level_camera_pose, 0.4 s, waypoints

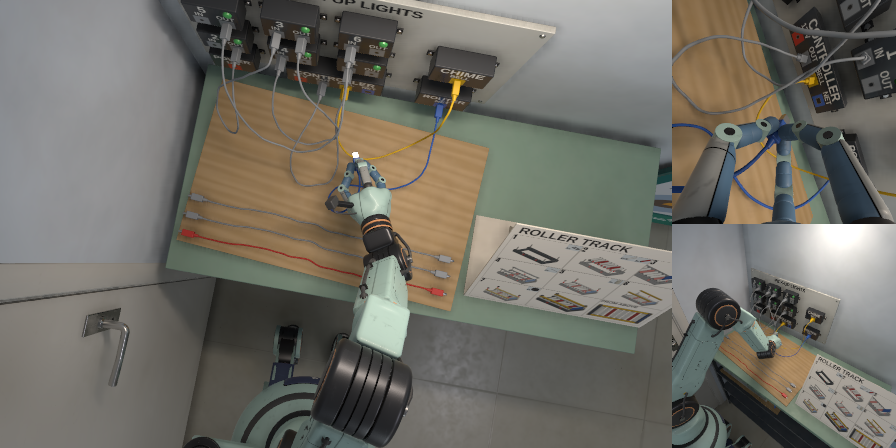R 71 1030 208, -18 47 86, 82 -42 40, 4, tips 0 -15 146, 1 1 140, -12 7 146. Base. Camera 2015, 2 100 8, 100 -2 0
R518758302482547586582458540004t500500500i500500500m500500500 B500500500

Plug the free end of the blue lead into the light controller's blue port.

R521759323507545589590459514000t500517491i495497496m516482487
